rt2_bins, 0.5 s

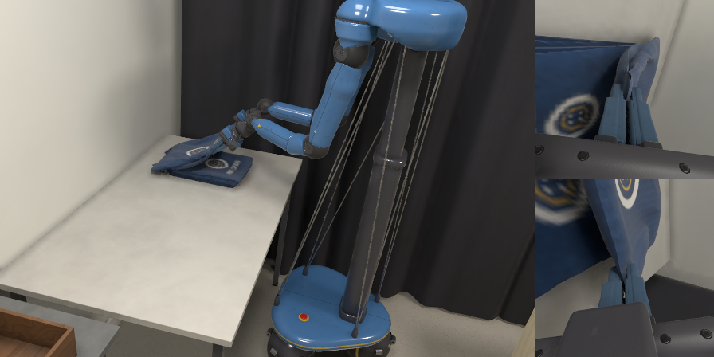R 619 -161 153, 73 7 -68, 68 7 73, 7. L 598 60 153, 73 7 -68, 68 6 73, 7. Base. Camera -85 1723 945, 22 -86 -45, -95 -30 10

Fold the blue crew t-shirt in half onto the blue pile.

0 108 126 111 128 130 128 242 108 126 111 128 130 128 239 128 128 128
